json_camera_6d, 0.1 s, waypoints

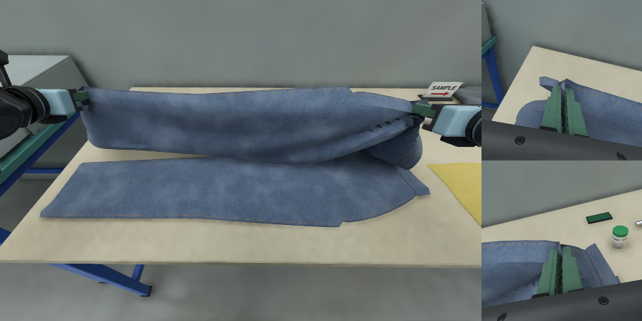R 400 -113 413, 1 -44 90, 100 1 -1, 5. L -409 -167 481, 1 -44 90, 100 1 -1, 4. Base. Head 0 48. Camera 460, 0 -67 -74
{"right": {"position": [0.400, -0.113, 0.413], "rotation": [0.008, -0.896, -0.445, 1.000, 0.012, -0.006], "gripper": 0.005}, "left": {"position": [-0.409, -0.167, 0.481], "rotation": [0.004, -0.897, -0.442, 1.000, 0.009, -0.009], "gripper": 0.004}, "base": [0.000, 0.000, 0.000], "head": [-0.001, 0.838]}

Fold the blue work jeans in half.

{"right": {"position": [0.404, -0.143, 0.433], "rotation": [0.004, -0.899, -0.437, 1.000, 0.011, -0.012], "gripper": 0.000}, "left": {"position": [-0.412, -0.174, 0.482], "rotation": [-0.001, -0.899, -0.438, 1.000, 0.000, -0.003], "gripper": 0.000}, "base": [0.000, 0.000, 0.000], "head": [0.001, 0.838]}
